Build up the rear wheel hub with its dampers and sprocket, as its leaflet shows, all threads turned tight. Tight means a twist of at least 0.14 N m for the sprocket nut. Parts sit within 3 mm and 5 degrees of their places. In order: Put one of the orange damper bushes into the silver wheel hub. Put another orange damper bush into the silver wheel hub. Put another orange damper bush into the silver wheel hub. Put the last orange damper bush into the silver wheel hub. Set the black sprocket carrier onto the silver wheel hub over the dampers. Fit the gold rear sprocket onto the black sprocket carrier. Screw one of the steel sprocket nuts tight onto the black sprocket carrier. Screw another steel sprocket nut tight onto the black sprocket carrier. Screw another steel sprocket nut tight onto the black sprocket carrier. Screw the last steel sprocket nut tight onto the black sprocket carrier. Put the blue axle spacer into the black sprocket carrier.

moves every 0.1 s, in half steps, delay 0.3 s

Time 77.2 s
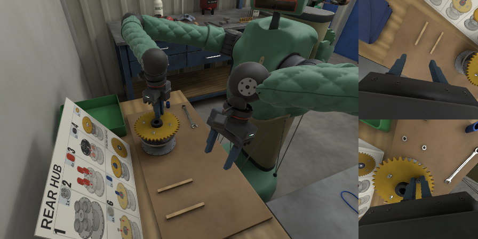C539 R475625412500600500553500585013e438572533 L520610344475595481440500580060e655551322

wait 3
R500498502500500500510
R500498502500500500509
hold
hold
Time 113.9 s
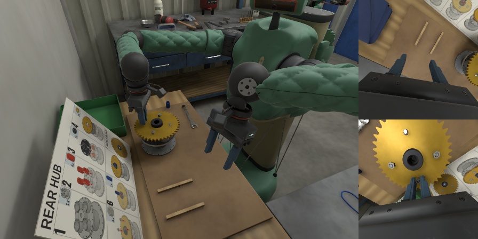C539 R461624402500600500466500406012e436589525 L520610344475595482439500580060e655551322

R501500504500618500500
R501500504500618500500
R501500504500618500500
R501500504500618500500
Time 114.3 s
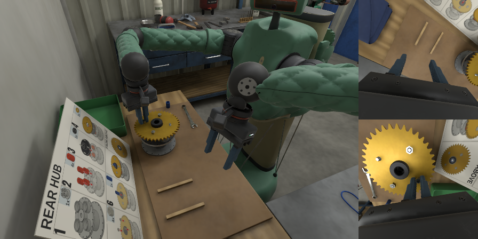C539 R461625402500600499409500460012e437585525 L520610344475595481439500580060e655551322

R501500504500616500500
R501500504500616500500
R503500504500618500500e504484491
R503500504500616500500
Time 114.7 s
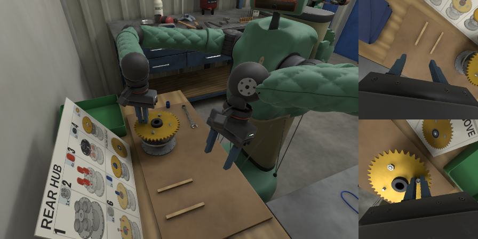C539 R461625402500600500408500540012e437582525 L520610344475595481439500580060e655551322

R503500504500620500500
R503500504500620500500
R503500504500616500500
R503500504500618500500e505482493
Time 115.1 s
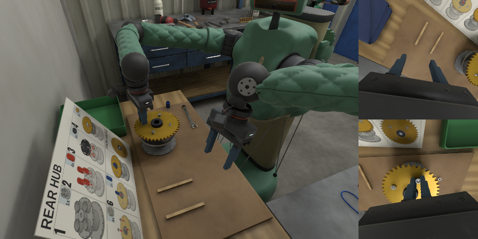C539 R461625402500600500468500595012e438578526 L520610344475595481440500580060e655551322

R503500504500618500500
R503500504500610500500
R503500504500582500500
R503500504500546500511
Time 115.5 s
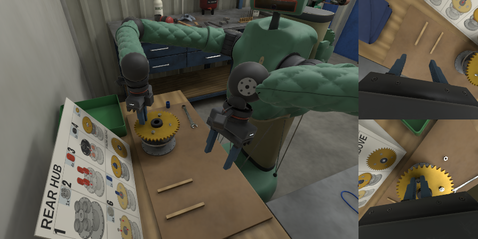C539 R461625402500600500547500588012e439573526 L520610344475595481440500580060e655551322

R502500502500520500500
hold
hold
R501496504500492500500
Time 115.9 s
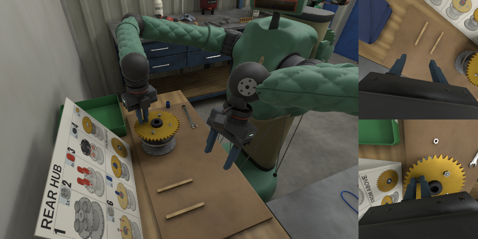C539 R461625402500600500584500555012e439571526 L520610344475595482439500580060e655551322

R501494504500454500500
R501496504500412498500
R500498502500386498500
R500498502500382500500e496526491
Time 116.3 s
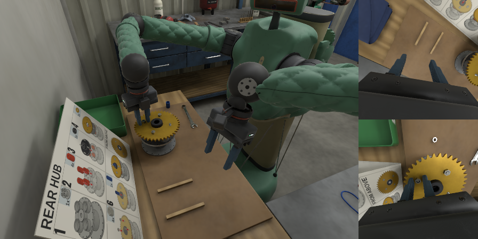C539 R461625402500600501582500558023e439572526 L520610344475595482439500580060e655551322

R500496502498382500500
R503496504498386500500
R501496504500386500500
R501498504500384500500
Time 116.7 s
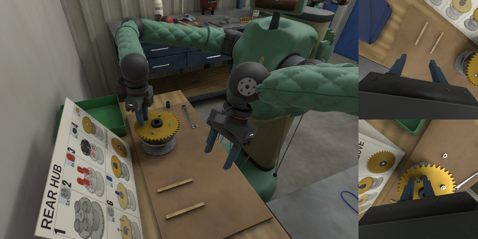C539 R461625402500600501517499599023e438577526 L520610344476595481440500580060e655551322

R500498502500382500500
R500496502500382500500
R500496502500384500500e500516488
R503498504498384500500
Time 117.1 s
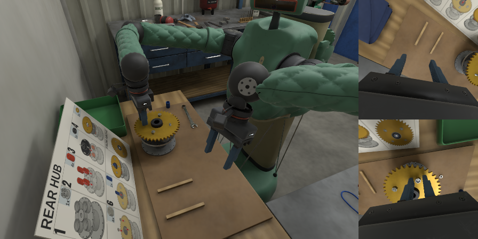C539 R461625402500600500439500579023e437581526 L520610344475595482440500580060e655551322

R503496504498380500500
R501498504500382500500
R500498502500384500500
R500498502500382500500
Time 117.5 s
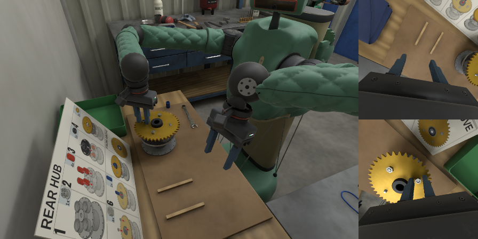C539 R461625402500600500400500508023e437584525 L520610344475595482440500580060e655551322

R502496502500384500500
R501496504500382500500
R501496504500382500500
R501498504500384500500
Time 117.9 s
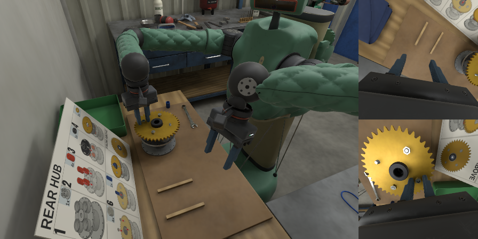C539 R461625402500600500427500432023e436588525 L520610344475595482440500580060e655551322

R502498502500384500500e501514486
R500498502500384500500
R500496502500382500500
R501496504500384500500
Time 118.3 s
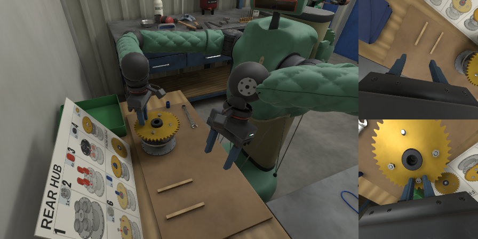C539 R461625402500600500500500400023e436591524 L520610344475595481439500580060e655551322

R503496504500386500477
R503498504500418500500
R500498502500464500500
R500498502
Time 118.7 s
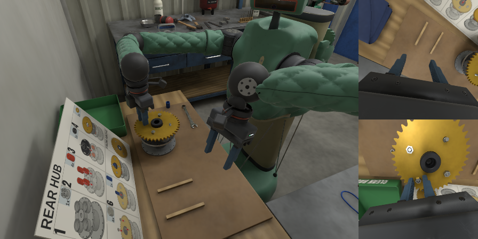C539 R461624402500600500574500433023e436593524 L520610344475595482439500580060e655551322

R500498502500504500500
R500498502500538500500
R500498502500580500500
R500498502500606500500e502488498
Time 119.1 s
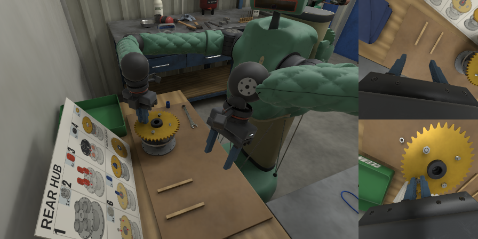C539 R461625402500600500589500454012e436593523 L520610344475595481440500580060e655551322

R500498502500614500500
R500498502500616500500
R500498502500616500500
R501498504500616502500
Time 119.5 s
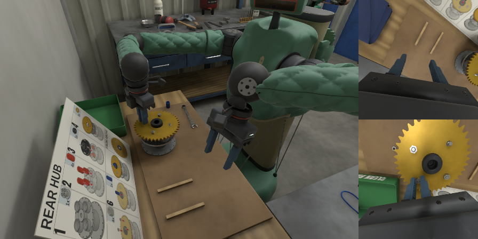C539 R461625402501600500551500414012e436591524 L520610344475595481440500580060e655551322

R501498504500614502500
R501498504500614500500
R501498504500616500500
R501498504500616500500
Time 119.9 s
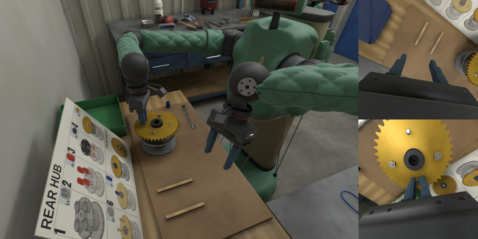C539 R461625402500600500471500404012e436589524 L520610344476595482439500580060e655551322

R501498504500616500500
R501498504500614500500e503488493
R501498504500614500500
R501498506500614500500
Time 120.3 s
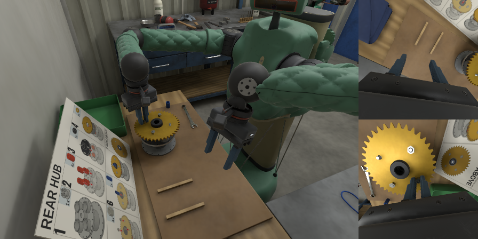C539 R461625402500600500410500456012e436587525 L520610344475595482439500580060e655551322

R501498506500614500500
R503498506500616500500e504482491
R503498504500614500500
R503498504500614500500
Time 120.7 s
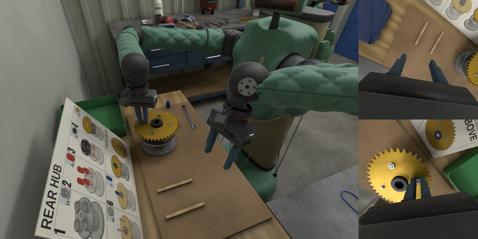C539 R461625402500600500407500535012e437583526 L520610344475595482439500580060e655551322

R503498504502616500500
R503498504500616500500
R503498504500614500500
R503498504500616500500
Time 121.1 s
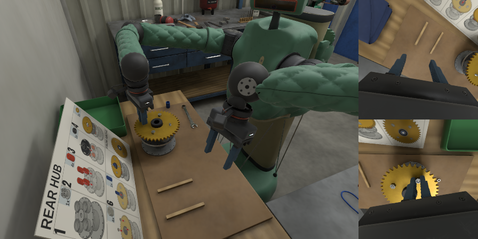C539 R461625402500600500461500592012e438579526 L520610344475595481440500580060e655551322

R503498504500616500500e505484493
R503498504500614500500
R503498504500594500500
R502498502500558500511
